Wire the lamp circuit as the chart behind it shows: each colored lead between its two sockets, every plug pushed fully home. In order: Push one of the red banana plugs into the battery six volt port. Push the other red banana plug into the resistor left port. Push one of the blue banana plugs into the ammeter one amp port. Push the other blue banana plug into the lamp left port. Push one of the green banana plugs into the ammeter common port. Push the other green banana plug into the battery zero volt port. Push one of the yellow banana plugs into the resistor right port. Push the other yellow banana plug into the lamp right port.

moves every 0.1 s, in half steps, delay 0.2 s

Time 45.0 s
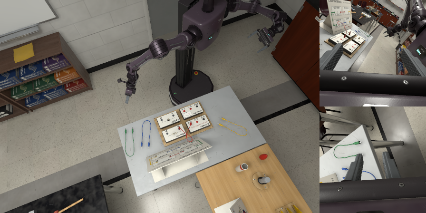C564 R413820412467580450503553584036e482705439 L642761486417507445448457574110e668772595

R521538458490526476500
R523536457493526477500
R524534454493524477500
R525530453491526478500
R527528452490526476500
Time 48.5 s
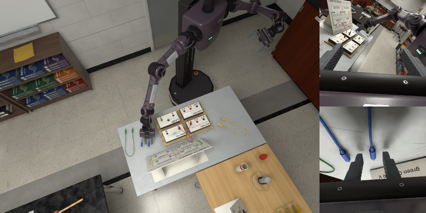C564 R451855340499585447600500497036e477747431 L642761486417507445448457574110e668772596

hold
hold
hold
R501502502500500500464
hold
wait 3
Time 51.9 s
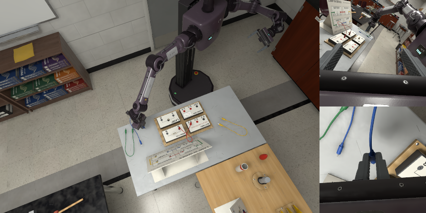C564 R443834370507600496543500590011e476725435 L642761486417507445448457574110e668772596

R518484543505466513500
R519484542503468514500
R521484541501468515500e525448505
R523484540500466513500
R524484542500466513500
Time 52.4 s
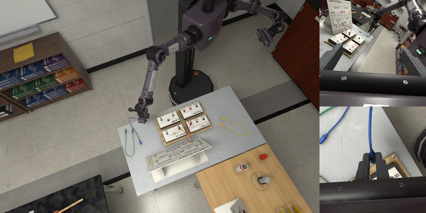C564 R447830381494600500513500599011e481710437 L642761486417507445448457574110e668772595

R524486542500466513500
R527486540500466513500
R529488539498468514500
R531488538496468513500
R532490535496466513500
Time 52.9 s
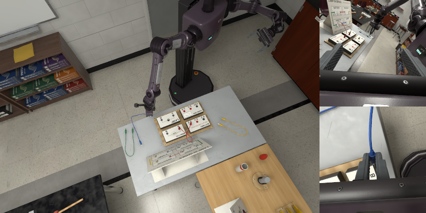C564 R455827392481598496480500598011e487697440 L642761486417507445448457574110e668772595

R532490535496466513500
R534492534493466513500
R535492534492466511500
R536492531492466511500
R536494531490468512500
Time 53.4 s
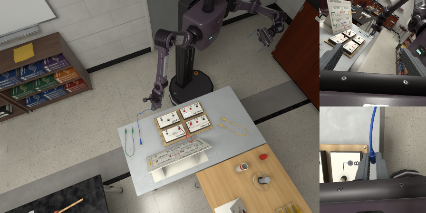C564 R464824401472594483450500586011e493689444 L642761486417507445448457574110e668772595

R537496528490466512500e519488502
R538496525489466510500
R540498525488466508500
R541500522488466508500
R540500520488468508500
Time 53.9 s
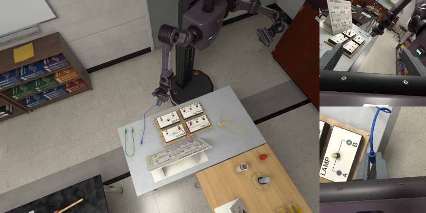C564 R474823408470589465425501566011e497686445 L642761486417507445448457574110e668772595

R541502519488466506500
R544504516487466505500
R543504514487466505500
R543504509487466505500
R544506507486466503500
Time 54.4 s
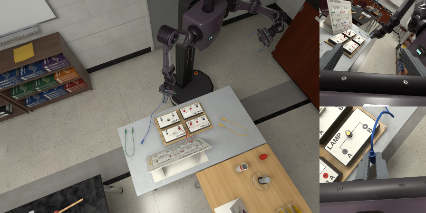C564 R486824413479582447408501538011e494690443 L642761486417507445448457574110e668772595

R545508504486466503500
R544508502483464502500
R544508498483464502500
R544508493482466500500
R546510490484466499500
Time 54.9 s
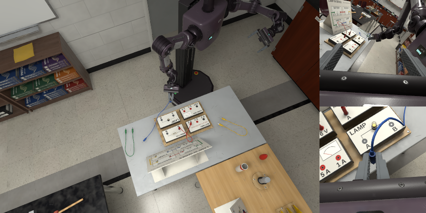C564 R498826414496574433400501507011e485706436 L642761486417507445448457574110e668772595

R548512489484466499500
R547514487485466497500
R547514482485464497500
R547516478487464496500
R544518477486468494500
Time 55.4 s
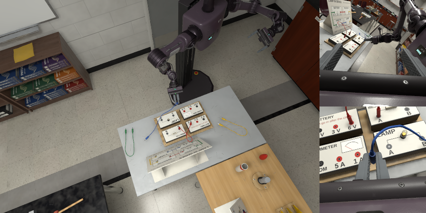C564 R511830411520563425403501475011e478722433 L642761486417507445448457574110e668772595

R540516477487470493500
R532514479491474496500
R521510485494482496500
hold
R503498501
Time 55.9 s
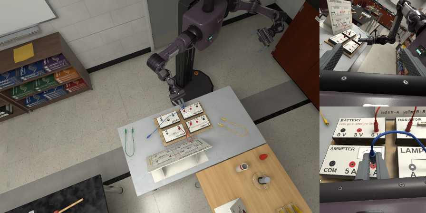C564 R522834404543553427414500449011e477730433 L642761486417507445448457574110e668772595

hold
hold
hold
R496514502
R495526503
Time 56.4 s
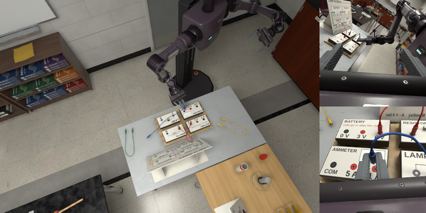C564 R523835403545553428415501448011e477730433 L642761486417507445448457574110e668772595

R496526505
R497520504
R499516503
R501514502
hold
